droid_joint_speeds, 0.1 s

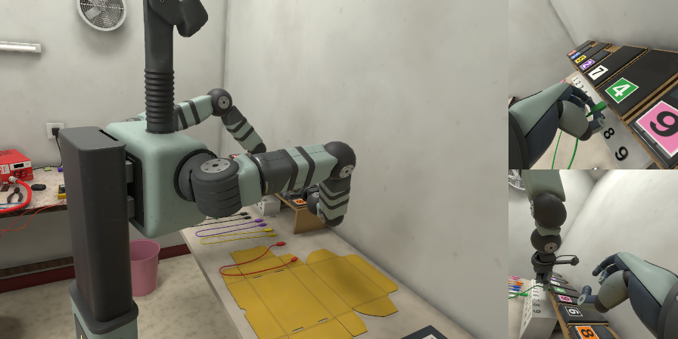R joints 104 19 16 89 -71 12 -55, 562 -3 216, 24 83 -50, 54 31 78, 13, tips 14 21 91, 14 58 91, 5 36 62, -8 34 56. L joints 116 -7 14 83 44 -2 74, 630 218 108, 36 -9 -93, -33 -94 -4, 1, tips 16 -31 91, 15 -51 92, 5 -38 53, -8 -36 47. Torso joints 747. Base. Camera -311 -718 647, 65 68 -33, 74 -67 8

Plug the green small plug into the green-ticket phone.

[-0.01, 0.00, 0.00, -0.02, 0.00, -0.01, 0.02, 0.84, 0.000, 0.000, 0.000, 0.000, 0.000, 0.000, 0.000, 0.000, 0.000, 0.000, 0.000, 0.000, -0.07, -0.03, -0.01, -0.14, 0.03, -0.09, -0.01, 1.00, 0.000, 0.000, 0.000, 0.000, 0.000, 0.000, 0.000, 0.000, 0.000, 0.000, 0.000, 0.000, 0.000, 0.000, 0.000, 0.00]
